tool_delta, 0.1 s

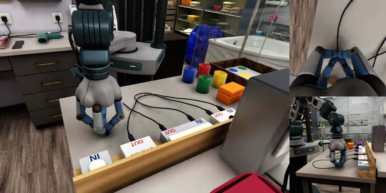R -103 340 379, 0 100 0, 100 0 10, 7, tips 0 -12 153, 9 0 153, 0 14 155, -14 0 156. Base. Camera 360, 3 53 85, 100 -5 0

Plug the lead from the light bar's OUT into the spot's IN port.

R500500495500500500493t500510494i482500488m500478486r524500485 B500500500
